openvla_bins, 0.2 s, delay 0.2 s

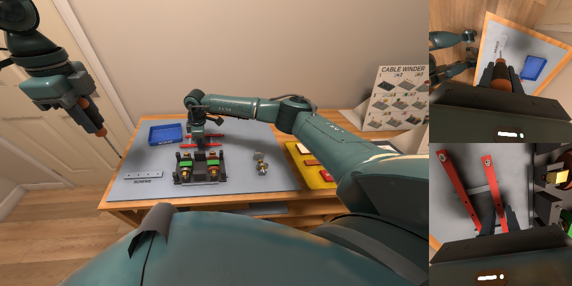R -63 2 629, 1 69 73, 6 73 -68, 23. L -292 -48 347, 0 69 73, -15 -72 68, 29. Base. Head -18 47. Camera 498, 0 -68 -73

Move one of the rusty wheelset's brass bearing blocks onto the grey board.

129 110 107 128 124 124 53 128 128 128 128 128 128 0 128 128 128 128 128
